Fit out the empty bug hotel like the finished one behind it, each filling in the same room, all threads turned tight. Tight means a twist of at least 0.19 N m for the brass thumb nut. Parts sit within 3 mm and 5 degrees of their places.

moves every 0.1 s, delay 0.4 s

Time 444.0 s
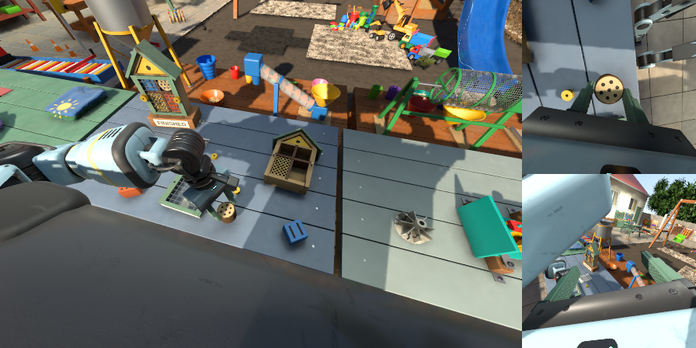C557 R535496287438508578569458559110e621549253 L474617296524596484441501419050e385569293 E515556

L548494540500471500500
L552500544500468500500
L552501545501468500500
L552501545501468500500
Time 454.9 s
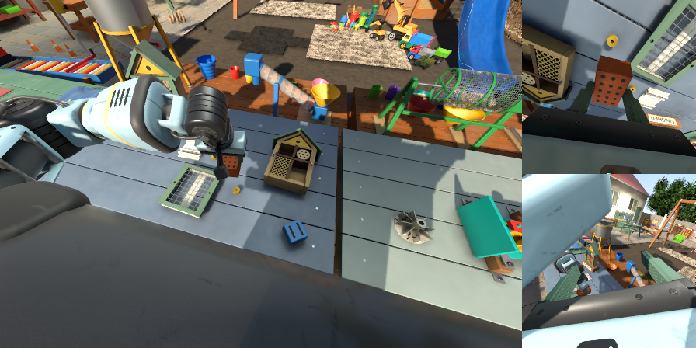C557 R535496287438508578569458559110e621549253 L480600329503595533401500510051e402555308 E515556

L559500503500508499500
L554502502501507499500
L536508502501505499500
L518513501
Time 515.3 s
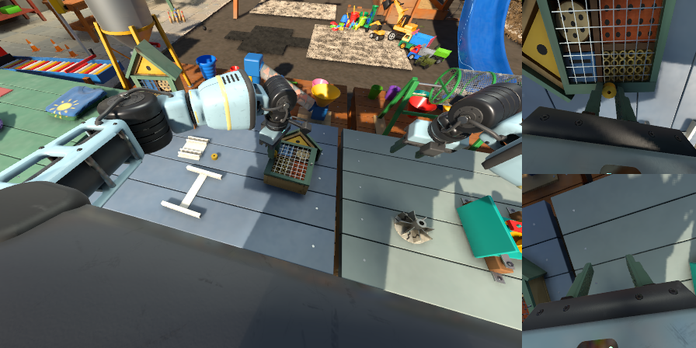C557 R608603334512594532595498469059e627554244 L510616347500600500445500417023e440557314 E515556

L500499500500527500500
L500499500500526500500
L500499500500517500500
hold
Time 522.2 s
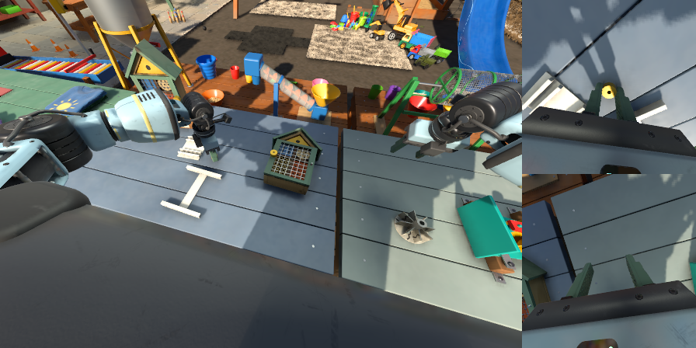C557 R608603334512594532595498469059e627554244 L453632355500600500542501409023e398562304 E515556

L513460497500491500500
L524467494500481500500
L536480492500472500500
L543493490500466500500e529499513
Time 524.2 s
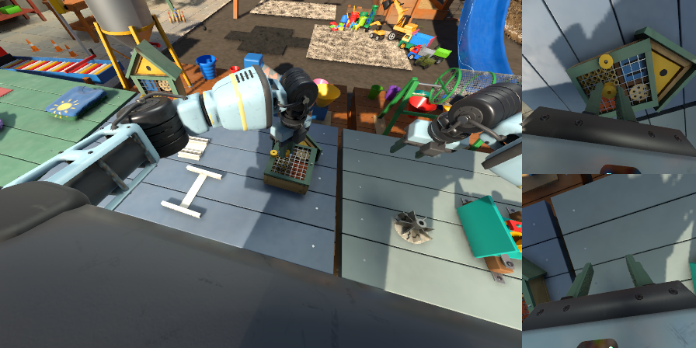C557 R608603334512594532595498469059e627554244 L522609340500600500574500567023e450559313 E515556

L507510499500493500500
L502505499
L501501500500499499500
hold
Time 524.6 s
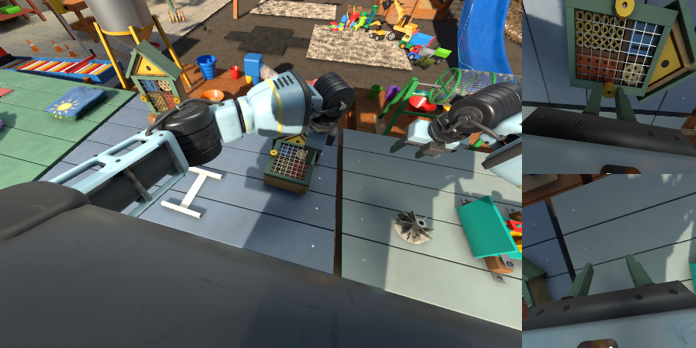C557 R608603335512594532595498469059e627554244 L538610336500600500539500592023e467559308 E515556

L500500500500500500500
hold
hold
L500501500
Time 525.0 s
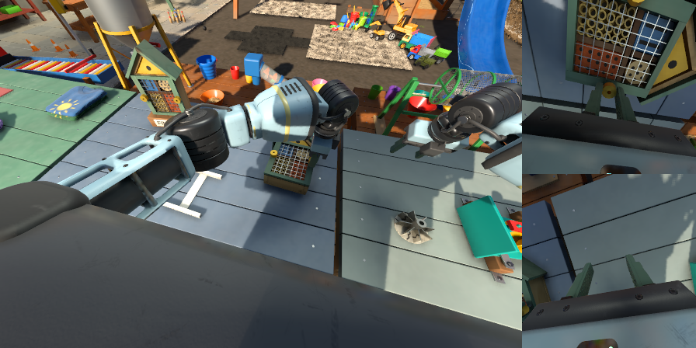C557 R608603335512594532595498469059e627554244 L541613336500600500529500596023e470560306 E515556

L501502500
L501502500500500499500
L500501500
hold
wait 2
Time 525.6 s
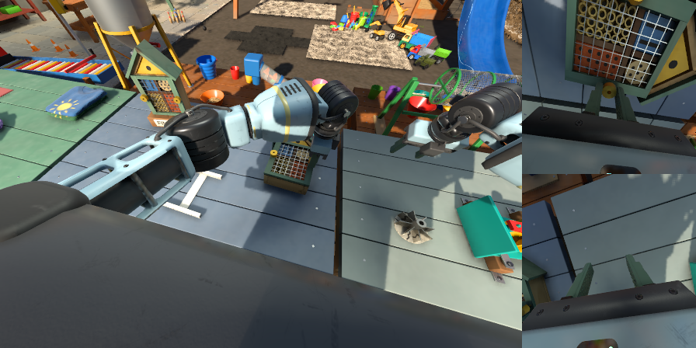C557 R608603335512594532595498469059e627554244 L541614336500600500529500596023e470560306 E515556

L500500500
hold
L501501500
hold
L500502500
L500502500
L500503500
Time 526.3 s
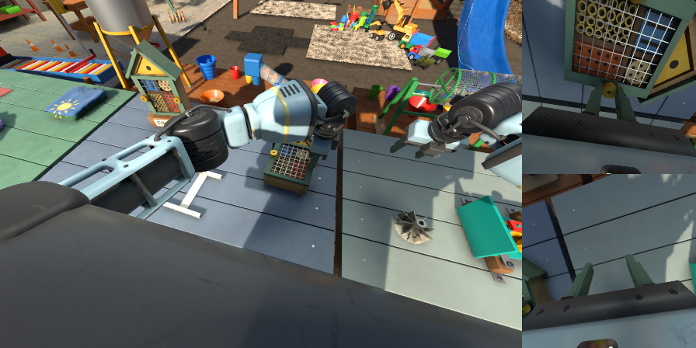C557 R608603334512594532595498469059e627554244 L541614336501600500529500596023e469561306 E515556

L500503500
L500503500
L500502500
hold
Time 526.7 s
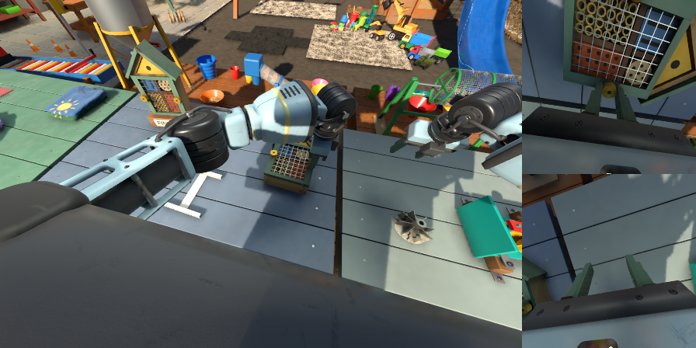C557 R608603335512594532595498469059e627554244 L541615336501600500529500596023e470561306 E515556

hold
L500502500500523500500
L500502500500546500500
L500502500501556500500
L500502500501557500500
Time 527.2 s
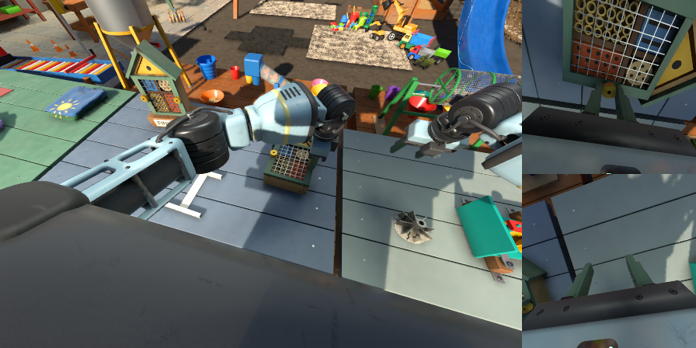C557 R608603335512594532595498469059e627554244 L542616336501600500529500596023e470561306 E515556

L500502500500557500500
L500502500500557500500
L500502501501557499500
L500502501501557499500
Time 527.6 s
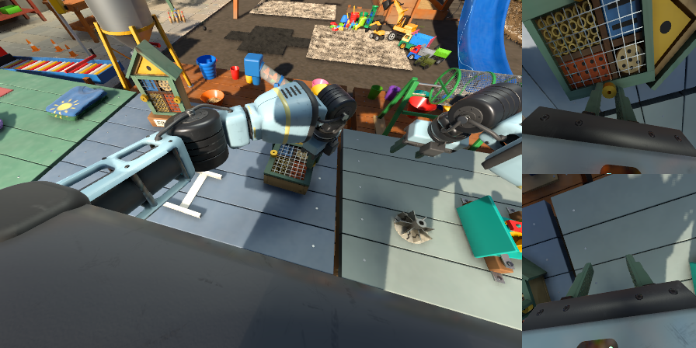C557 R608603335512594532595498469059e627554244 L542616336501600500580499560023e470560306 E515556

L501502501500558499500
L501502501500557499500
L501502500501557499500
L501502500501557499500
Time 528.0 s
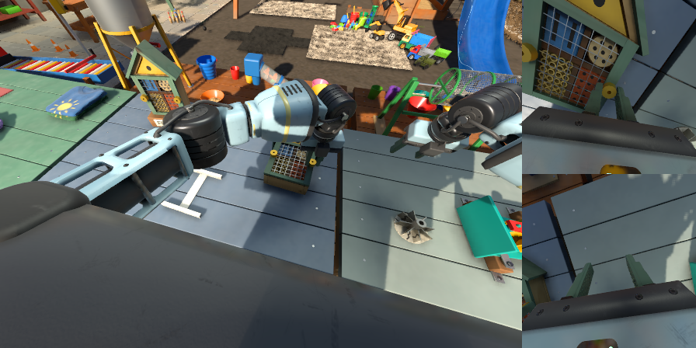C557 R608603335512594532595498469059e627554244 L541616336501600500598499481023e470558307 E515556

L501502500500557499500
L501501500500558499500
L501501500500557499500
L501501500500557499500
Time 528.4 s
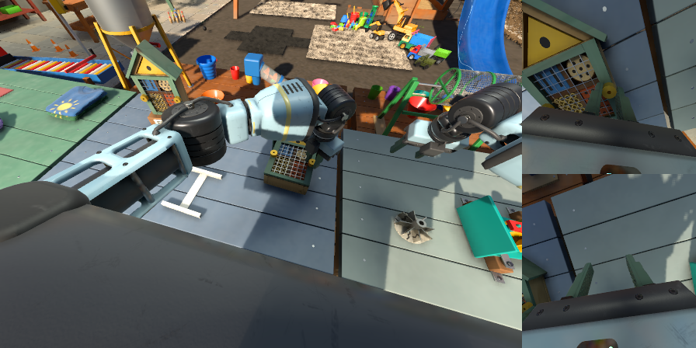C557 R608603335512594532595498469059e627554244 L541616336501600500552500415023e470557307 E515556

L501501500500557499500
L501501499500557499500
L501501499501556499500
L501501499500556499500
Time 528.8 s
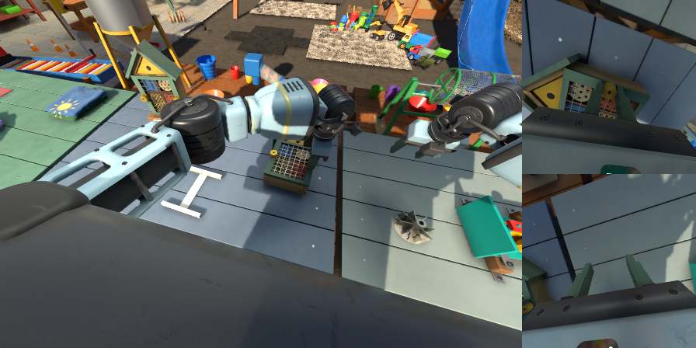C557 R608603335512594532595498469059e627554244 L541616336501600500481500402023e470555307 E515556

L501501499500557500500
L501501499500557500500
L500501499500556499500
L500501499500556499500
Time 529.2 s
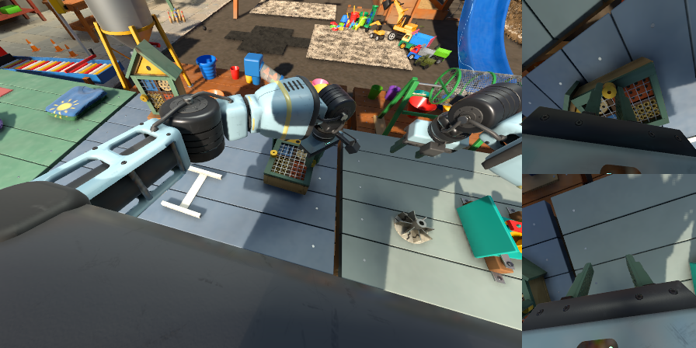C557 R608603334512594532595498469059e627554244 L541616336501600500415501448023e469554307 E515556

L500501499500556500500
L500501499500553500500
L500501499500534500500
hold
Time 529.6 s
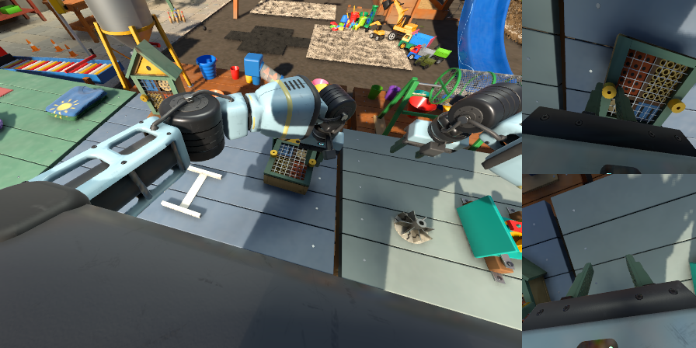C557 R608603334512594532595498469059e627554244 L541616336501600500407501538023e470554308 E515556

hold
hold
L500501499500500500511
hold
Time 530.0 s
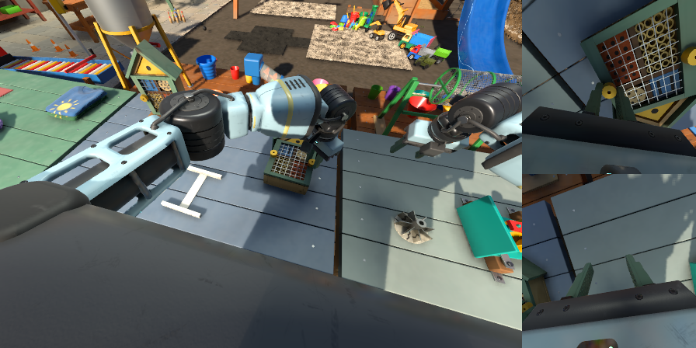C557 R608603334512594532595498469059e627554244 L542616336501600500445500583023e470553308 E515556

hold
hold
L499500501500487500500
L499500501500466500500
L500500500500450500500
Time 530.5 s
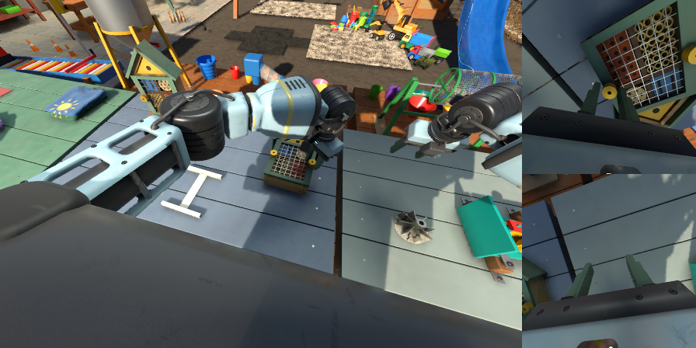C557 R608603334512594532595498469059e627554244 L542616336500600500447500585034e470553307 E515556

L500500500500445500500
L500500500499444500500
L500500500499444500500
L500500500500444500500
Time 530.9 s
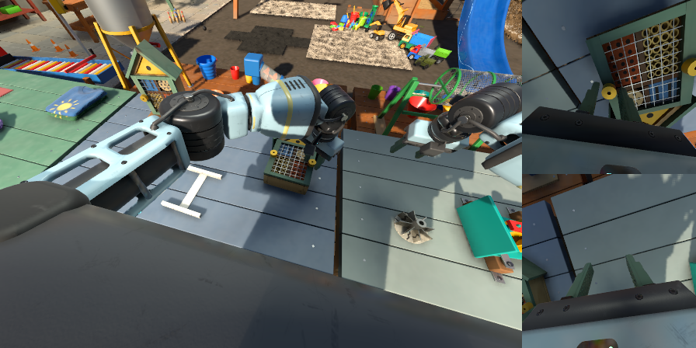C557 R608603335512594532595498469059e627554244 L541616336501600500429500570034e470553308 E515556

L500500500500445500500
L500500500500444500500
L500500500499444500500
L500500500499445500500
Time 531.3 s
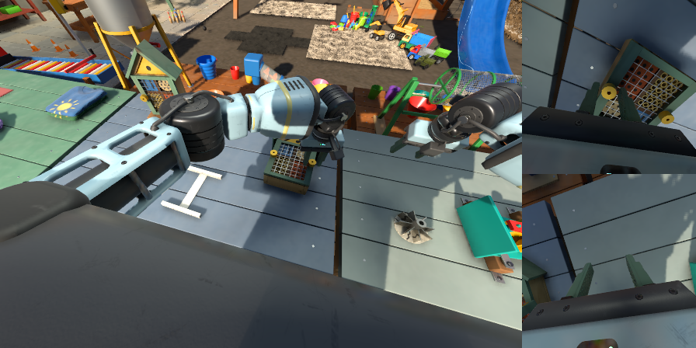C557 R608603335512594532595498469059e627554244 L541616336501600500400501496034e470554308 E515556

L500500500500445501500
L500500500500444501500
L501500500500444500500
L500500500500444500500
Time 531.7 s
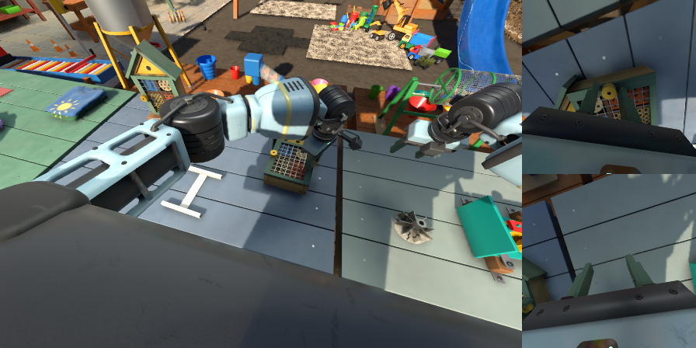C557 R608603335512594532595498469059e627554244 L542616336501600500435501424034e469555308 E515556

L500500500500445500500
L500500500499445500500
L500500500499444500500
L500500500500444500500e500507499
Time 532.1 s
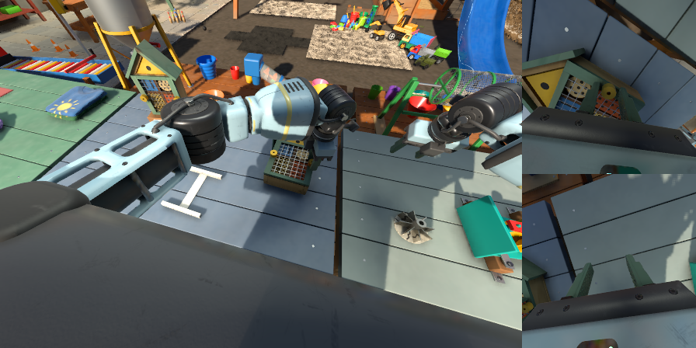C557 R608603335512594532595499469059e627554244 L542616336501600500501500400034e470555307 E515556

L500500500500444501500
L500501500499444500500
L500500499500445500500
L500500500500444501500
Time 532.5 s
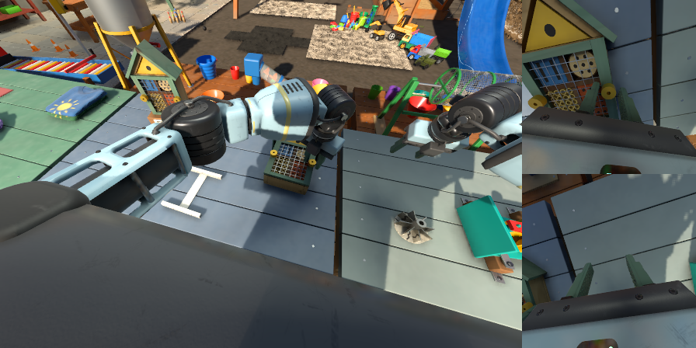C557 R608603335512594532595499469059e627554244 L542616336501600500581499441034e470556307 E515556

L500500500500444501500
L500500500499445500500
L500500500500445500500
L500500500500444500500
